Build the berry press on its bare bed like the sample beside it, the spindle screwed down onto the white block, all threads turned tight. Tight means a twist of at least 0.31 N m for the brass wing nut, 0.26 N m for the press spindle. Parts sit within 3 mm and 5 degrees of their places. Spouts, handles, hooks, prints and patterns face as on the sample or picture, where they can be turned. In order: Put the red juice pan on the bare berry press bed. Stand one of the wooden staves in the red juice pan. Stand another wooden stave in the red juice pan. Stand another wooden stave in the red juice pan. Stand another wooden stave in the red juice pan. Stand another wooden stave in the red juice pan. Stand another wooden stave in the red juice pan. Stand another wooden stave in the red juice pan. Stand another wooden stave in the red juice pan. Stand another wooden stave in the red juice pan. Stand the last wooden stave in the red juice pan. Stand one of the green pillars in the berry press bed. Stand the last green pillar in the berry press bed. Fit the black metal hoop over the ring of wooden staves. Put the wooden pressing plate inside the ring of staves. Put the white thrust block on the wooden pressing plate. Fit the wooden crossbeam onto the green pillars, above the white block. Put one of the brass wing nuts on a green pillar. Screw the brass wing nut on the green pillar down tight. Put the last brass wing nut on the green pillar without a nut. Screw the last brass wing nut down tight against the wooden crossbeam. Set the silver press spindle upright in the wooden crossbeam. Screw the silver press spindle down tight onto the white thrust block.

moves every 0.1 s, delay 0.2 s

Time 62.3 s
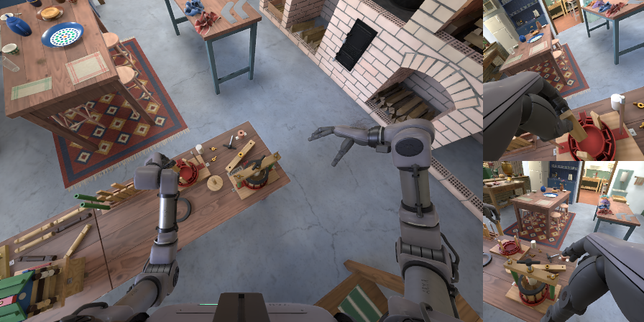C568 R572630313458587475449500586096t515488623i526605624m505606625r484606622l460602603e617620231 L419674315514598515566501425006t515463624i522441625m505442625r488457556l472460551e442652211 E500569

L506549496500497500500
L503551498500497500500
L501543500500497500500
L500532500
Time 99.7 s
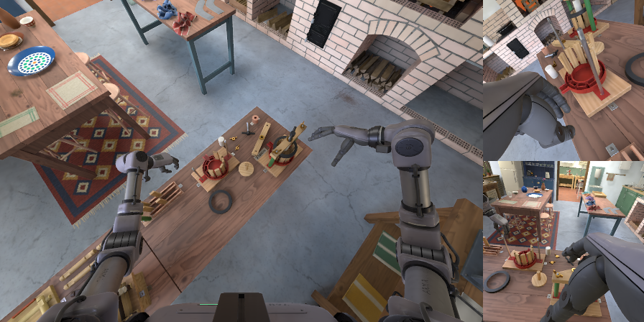C569 R575628310458587474448500585096t515488623i526605624m505606625r484606622l460602603e621619228 L410701315503599490425496434021t515471624i522435625m505436625r489460566l473463559e412638230 E500569

B501499501
B504492507
B509481517
B516468529
B522457539
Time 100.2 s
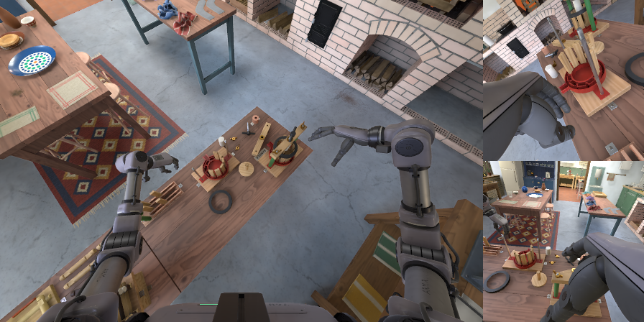C569 R575628311458587474447500585096t515488623i526605624m505606625r484606622l460602603e623619232 L410701314503599490426496433021t515471624i522435625m505436625r489460566l473463559e414638230 E500569

B527450546
B528448548
B527450547
B523456541
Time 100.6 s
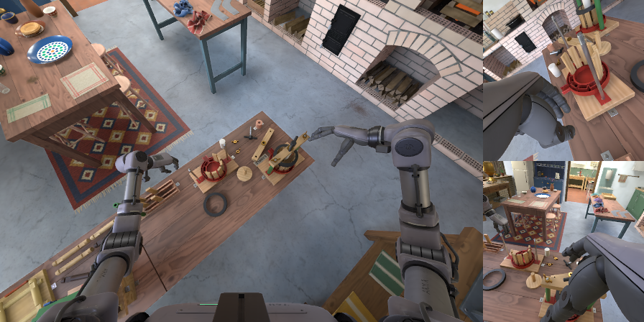C569 R576631315459587474447501585096t515488623i526605624m505606625r484606622l460602603e625621238 L411704318503599490426496433021t515471624i522435625m505436625r489460566l473463559e416641233 E500569

B518464533
B513475524
B506489511
hold
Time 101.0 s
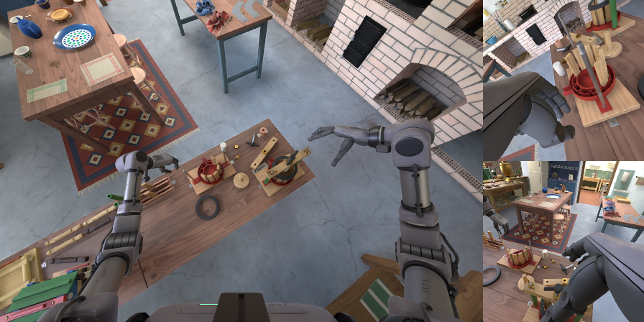C569 R573630316459587474447501585096t515488623i526605624m505606625r484606622l460602603e619621236 L408704320503599490425496434021t515471624i522435625m505436625r489460566l473463559e410640235 E500569

hold
hold
hold
hold
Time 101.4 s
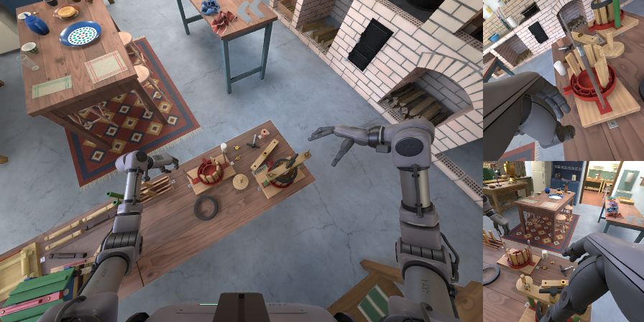C568 R570635316458587474448500585096t515488623i526605624m505606625r484606622l460602603e616625234 L405708320503599490425496434021t515471624i522435625m505436625r489460566l473463559e407644236 E500569

hold
Lt500502501i500496502m500502498
Lt500513502i502484503m500512489
Lt500528501i503471501m500519472
Lt500535499i503467498m500518461
Lt500529497i502476497m500506465
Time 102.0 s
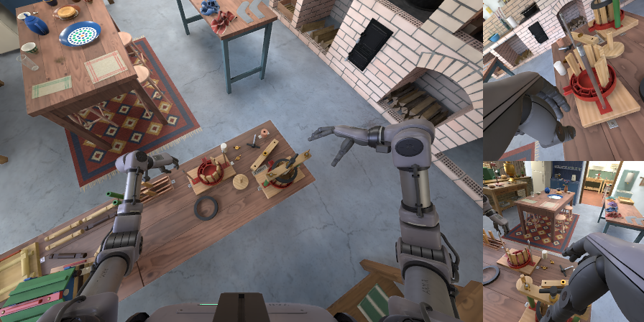C568 R570635316458587474448500585096t515488623i526605624m505606625r484606622l460602603e616625234 L405708320503599490425496434029t515478626i523425628m505444618r489460566l473463559e407644236 E500569

Li501488497m500501481
Lm500501492
Lm500501495
hold
